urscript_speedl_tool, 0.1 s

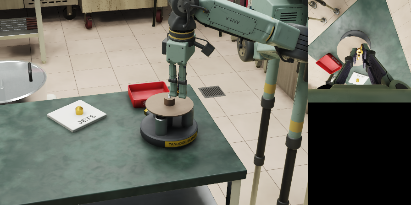R 70 639 1205, 0 100 1, -36 1 -93, 14. Base. Camera 803, 0 49 87, 100 0 0

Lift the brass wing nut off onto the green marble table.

speedl(in_tool([0.107, 0.055, 0.026, 0.01, -0.01, 0.69]), a=5)
rq_move(255)
set_base([0.000, 0.000, 0.00])
